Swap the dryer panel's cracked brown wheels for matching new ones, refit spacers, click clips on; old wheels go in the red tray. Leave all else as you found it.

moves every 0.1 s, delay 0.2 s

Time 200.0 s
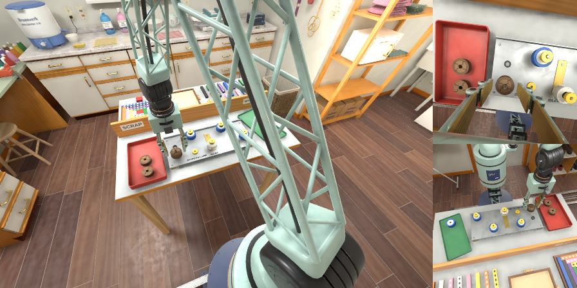C550 R448660380500600501595500532074e482470338

hold
hold
R500499500500500500468
hold
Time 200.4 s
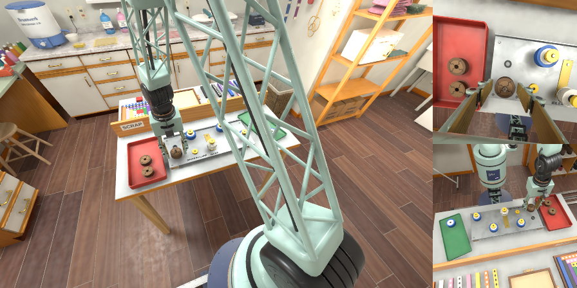C550 R448665380500600500595500532074e479474342

hold
hold
hold
hold
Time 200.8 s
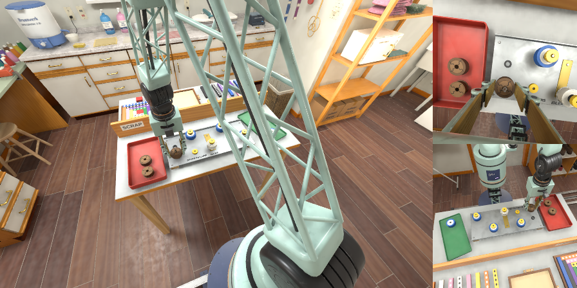C550 R448665380500600500595500532057e479474342

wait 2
R500492500
R500482500
R500469500
R497463501
R482468505
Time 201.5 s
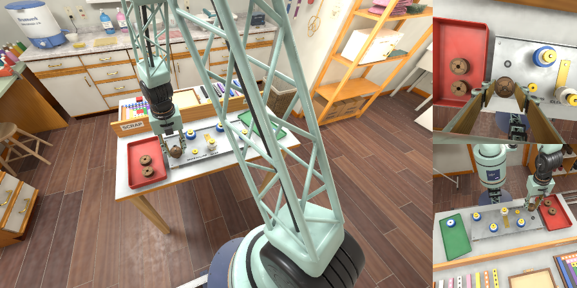C550 R448662380500600500595500532056e481472339

R465480509
R453493513
R451497513
R451500513
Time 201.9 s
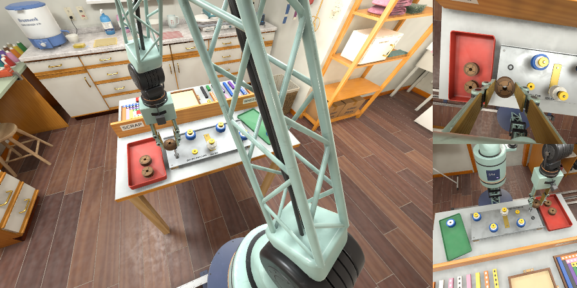C550 R441649382500600500595500532056e483466332

R451501513
R451506512
R453512512
R457522511
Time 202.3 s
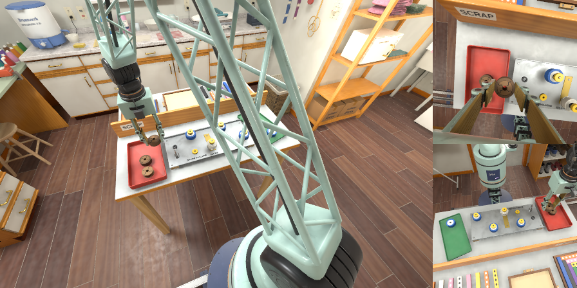C550 R424648387502600499595498532056e472473335

R464531509
R476538506
R488540504
R496536502
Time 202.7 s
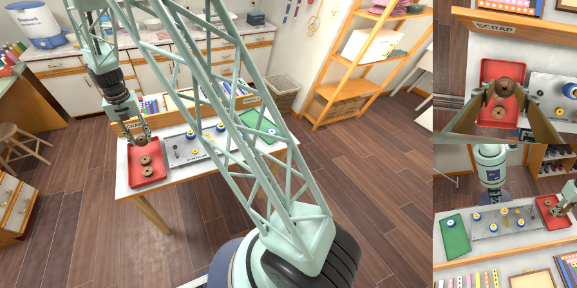C550 R403656392502600499595498532056e459484339

R499530500
R500521499
R500513500501500501513
R501506500
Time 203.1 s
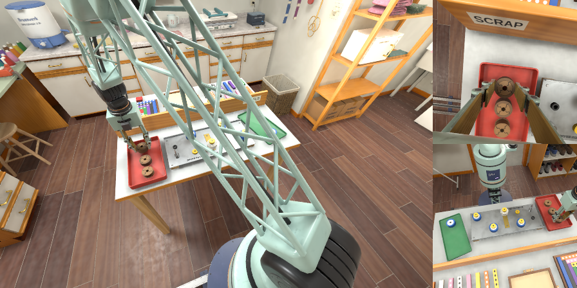C550 R400671393501600499595499532056e453494345

hold
hold
hold
R500501500
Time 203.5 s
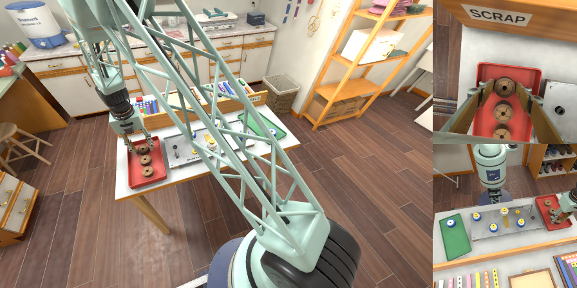C550 R400675394500600500595500532070e452495346

hold
hold
hold
R500487500
R501472500500500500504
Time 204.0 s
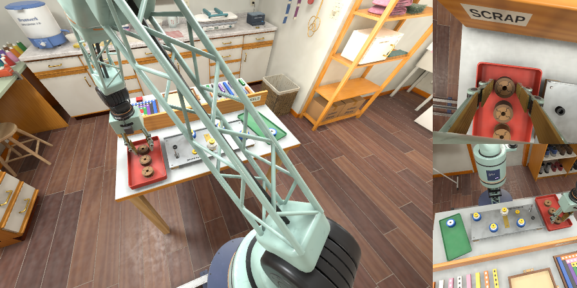C550 R400675394500600500595500532070e452495346

R505457500
R510452502
R523455505
R535462507
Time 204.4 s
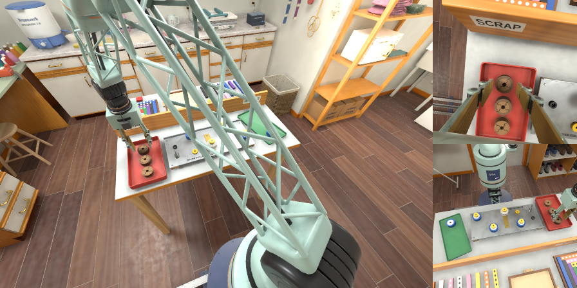C550 R401665394500600501595500532071e456489342

R546476509
R551486509
R554495510
R555499510
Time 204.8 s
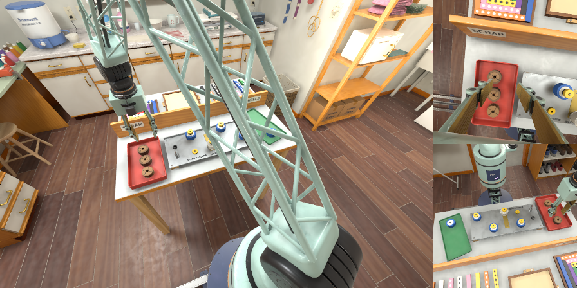C550 R414649396499600501595501532074e469477338

R556500511
R556501511
R555500510
R555501510
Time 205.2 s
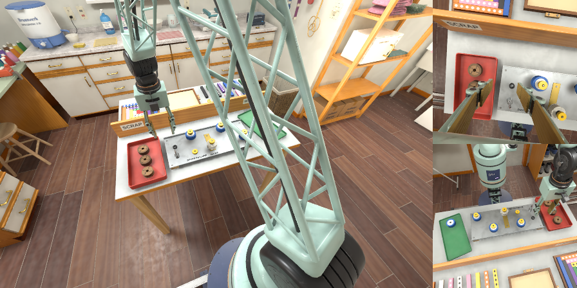C550 R436648400498600500595501532074e483471340

R555501510
R556500511
R556500510
R556501511
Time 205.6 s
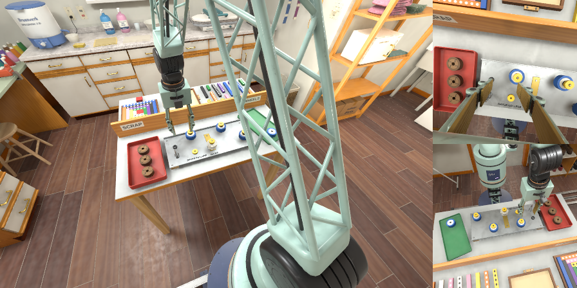C550 R456648403498600500595502532074e496468343

R555501510
R555500510
R555500510
R556501511
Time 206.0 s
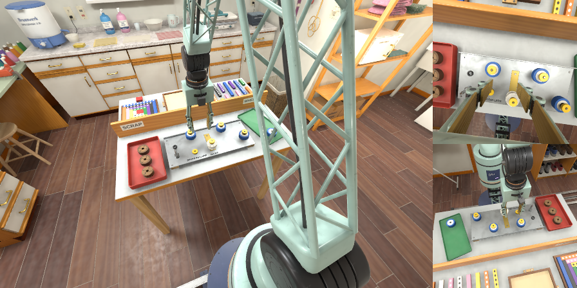C550 R482648408498600500595502532074e509465346

R556501511
R556501510
R556501510
R556501510
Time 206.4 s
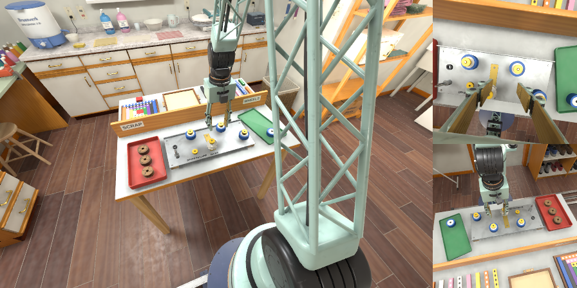C550 R505647412498600500595502532074e522464349

R555501511
R555501511
R556501510
R556501510
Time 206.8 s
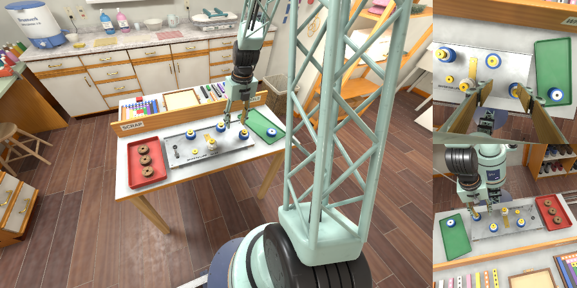C550 R528647415498600500595502532074e535464351

R556501511
R556501511
R556503510
R555506510
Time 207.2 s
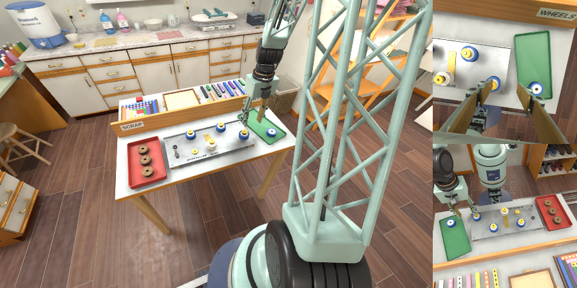C550 R550648419498600500595502532074e548465353

R551515510
R544524508
R531530506
R519530504
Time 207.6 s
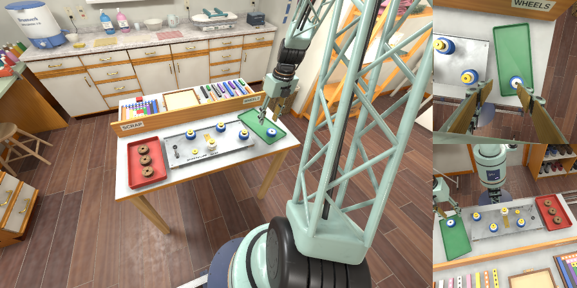C549 R572650423498600500595502532074e561469357

R509524502
R504518501
R500509500
hold
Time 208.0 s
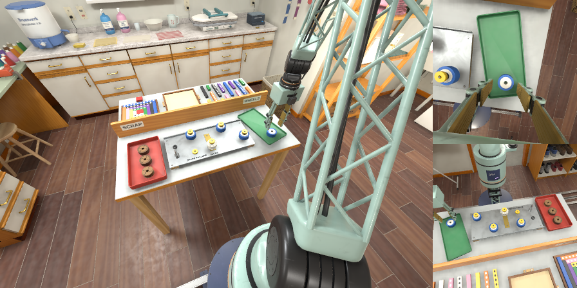C550 R582661425499600499595501532074e568477364

R500500500
hold
R500502500
R500507500
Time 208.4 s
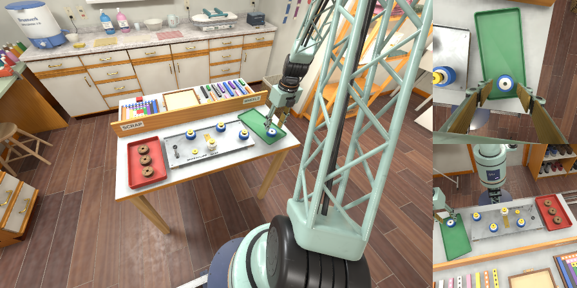C550 R582664425500600500595500532074e568478366

R501514500
R501520500
R500521500
R500518500
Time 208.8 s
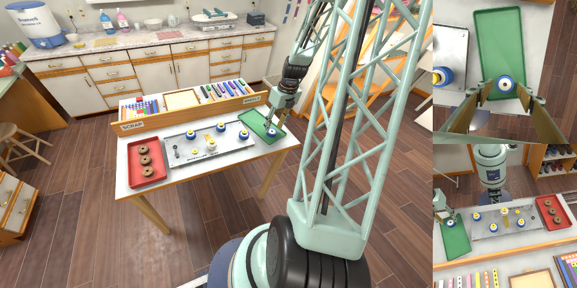C550 R582667425500600500595500532074e569479368

R500513500
R500507500
hold
hold
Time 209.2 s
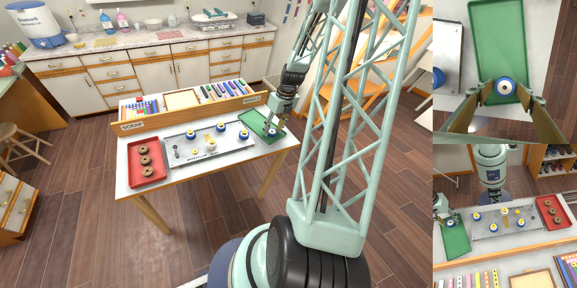C550 R582674425500600500595500532074e570484373

R500500500500500500468
hold
R500500500
hold
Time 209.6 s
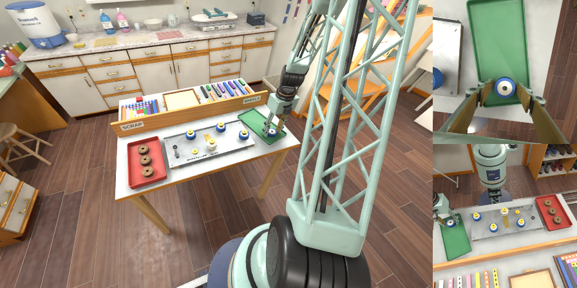C550 R582675425500600500595500532073e570485373

hold
hold
hold
hold
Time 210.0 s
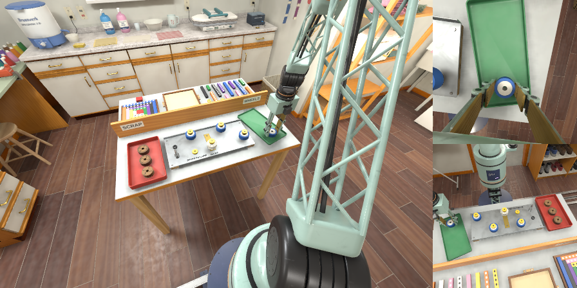C550 R582675425500600500595500532056e570485373

R500487500
R500474500
R497458498
R492453498
R483451494
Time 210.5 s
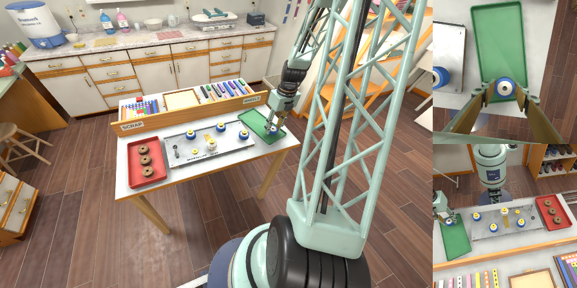C550 R582670425500600500595500532056e569481370

R473456491
R462468487
R454479484
R449491483
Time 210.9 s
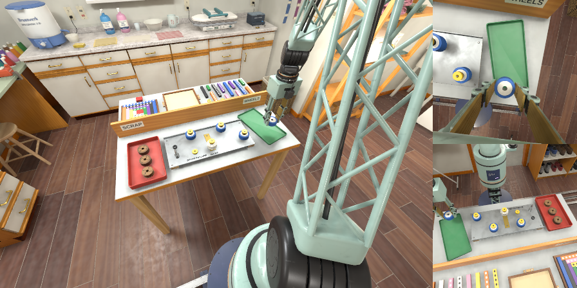C550 R575650423500600501595499532056e562469356

R447497482
R447501482
R447501482
R447501482
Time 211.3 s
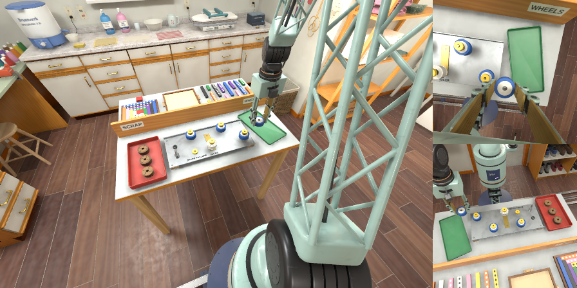C550 R553645415502600501595498532056e549463349

R447501482
R447501482
R447500482
R447501481
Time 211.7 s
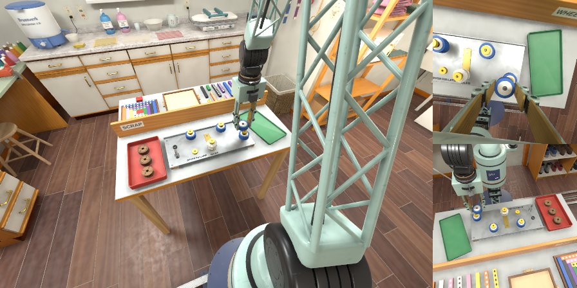C550 R531645408502600501595498532056e537460345

R447501481
R446501482
R446500482
R447501482
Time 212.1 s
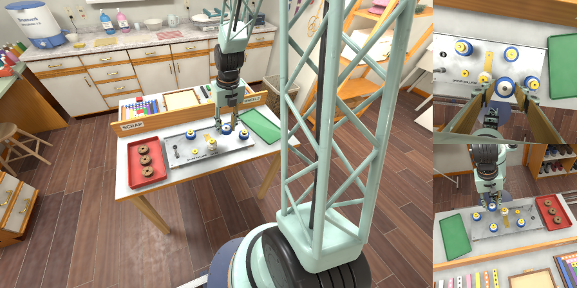C550 R509645401502600501595498532056e524459341

R447501482
R447501482
R446501481
R446501482
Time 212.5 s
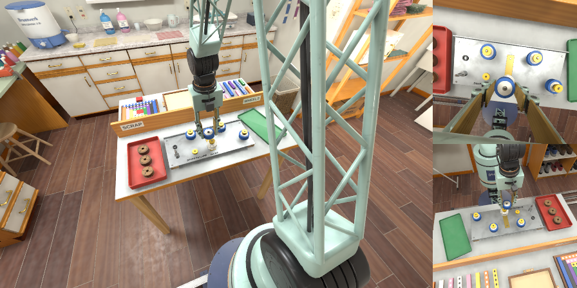C550 R487645393502600501595498532056e512459337

R447502482
R449504482
R452507483
R459510487
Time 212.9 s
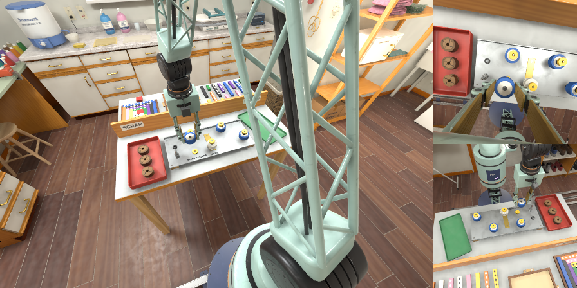C550 R468645387502600501595498532056e499460333

R468514490
R480515494
R490514497
R497508499
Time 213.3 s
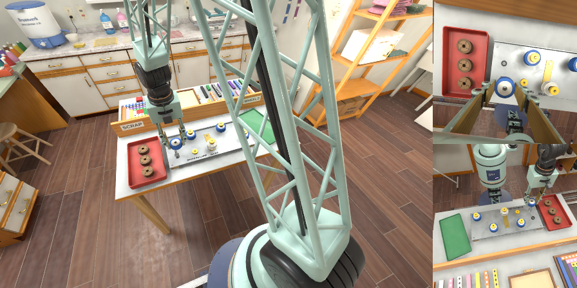C550 R450649381502600500595498532056e488464332

hold
hold
hold
R500508500
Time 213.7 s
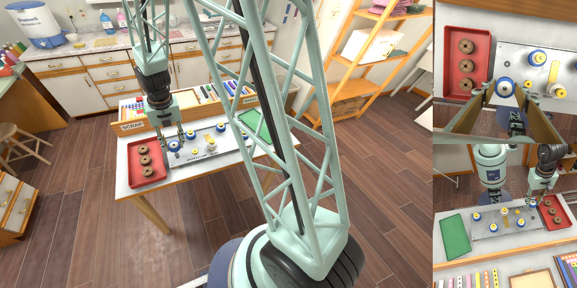C550 R448652381500600500595500532056e486466334

R500515500
R500517500
R500511499
R500505500
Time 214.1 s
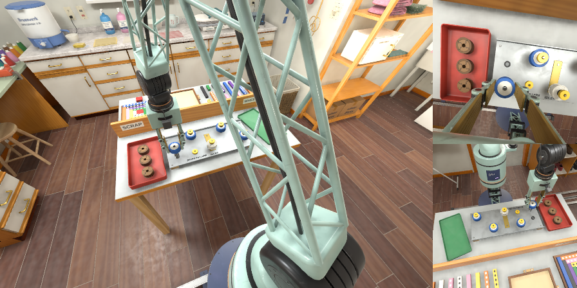C550 R448656381500600500595500532056e484467335

hold
R500500500
hold
R500501500
R500510500
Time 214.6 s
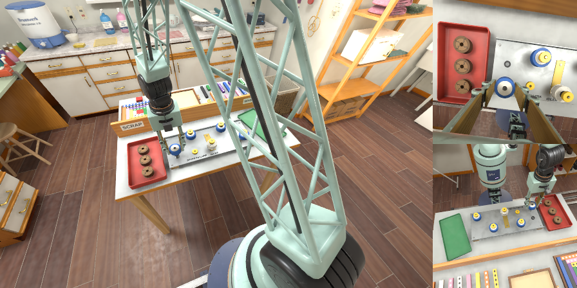C550 R448658381500600500595500532056e483469337

R500519500
R500520500
R500513500500500500514
R500505500
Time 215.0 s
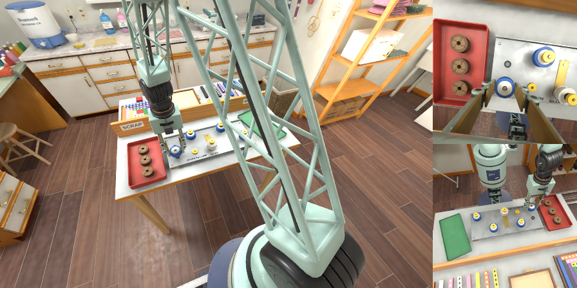C550 R448663380500600500595500532056e481472340

hold
hold
hold
hold
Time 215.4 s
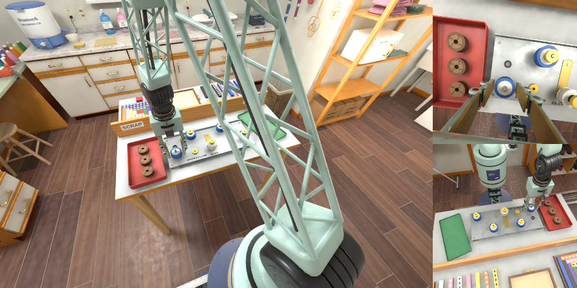C550 R448665381500600500595500532065e479474342

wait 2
R500494500
R500486500
R500475500
R498470504500500500470
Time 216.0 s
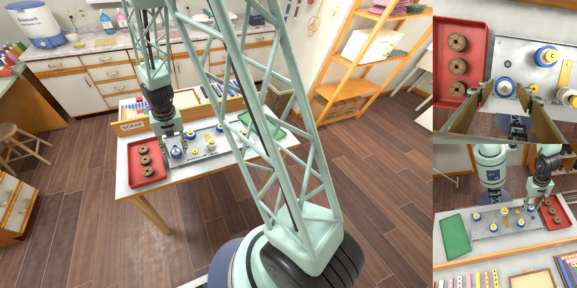C550 R448665380500600500595500532070e480473341

R493473521
R487484538
R486507540
R491525528
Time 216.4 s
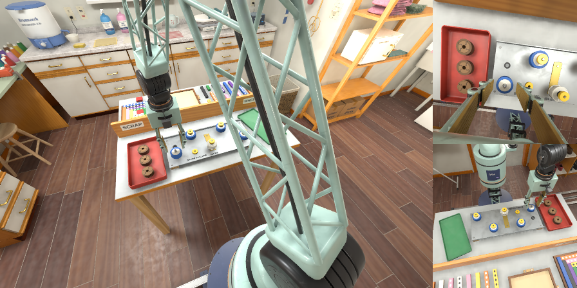C549 R447654384500600501595500532064e484468336

R495530515
R498523506
R500511501
hold
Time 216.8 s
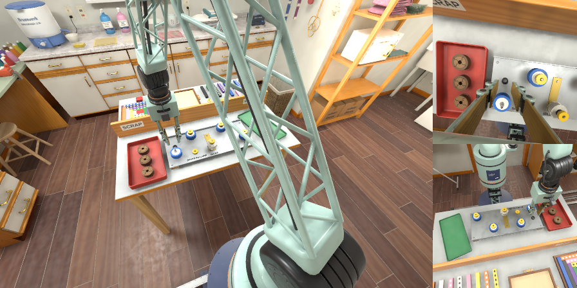C550 R443660396501600498595500532040e481476346

R500501500
hold
hold
hold
